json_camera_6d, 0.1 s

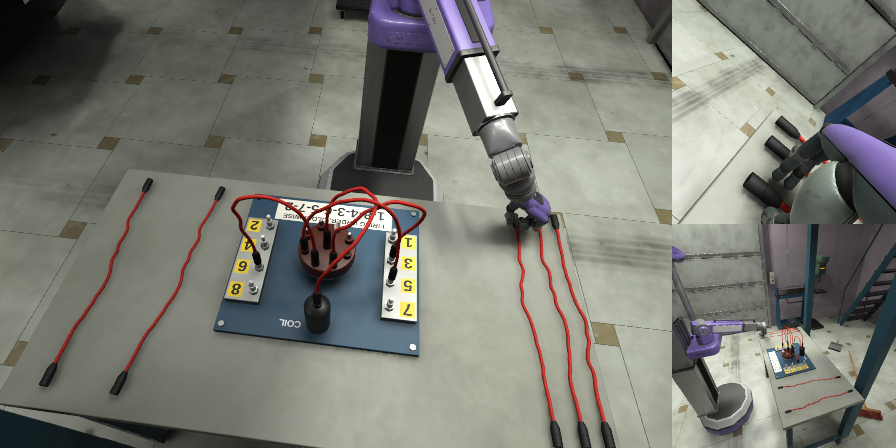R 468 -6 1007, -8 57 82, 99 13 0, 27, tips 15 27 122, 24 68 123, 6 69 123, -8 32 79, -18 32 70. Base. Camera 823, 2 -57 -82
{"arm": {"position": [0.468, -0.006, 1.007], "rotation": [0.104, -0.812, 0.574, 0.992, 0.129, 0.003], "gripper": 0.027, "thumb": [0.015, 0.027, 0.122], "index": [0.024, 0.068, 0.123], "middle": [0.006, 0.069, 0.123], "ring": [-0.008, 0.032, 0.079], "little": [-0.018, 0.032, 0.070]}, "base": [0.000, 0.000, 0.000]}

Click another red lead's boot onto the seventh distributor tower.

{"arm": {"position": [0.467, -0.001, 1.016], "rotation": [0.104, -0.812, 0.575, 0.992, 0.130, 0.004], "gripper": 0.027, "thumb": [0.015, 0.027, 0.122], "index": [0.023, 0.069, 0.123], "middle": [0.006, 0.069, 0.123], "ring": [-0.008, 0.031, 0.077], "little": [-0.018, 0.032, 0.071]}, "base": [0.000, 0.000, 0.000]}
